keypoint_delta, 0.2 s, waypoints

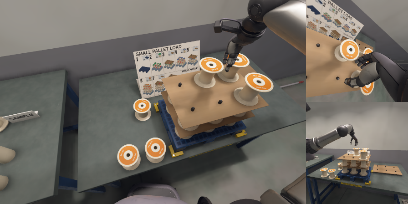R 255 321 380, -5 95 -31, 32 31 90, 51, tips 13 7 105, 17 71 106, 3 71 105, -10 71 102. Base. Camera 756, 0 82 57, 100 0 0

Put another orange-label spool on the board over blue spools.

R440510476498501499498502509t500499500i500500500m500499500r500500500
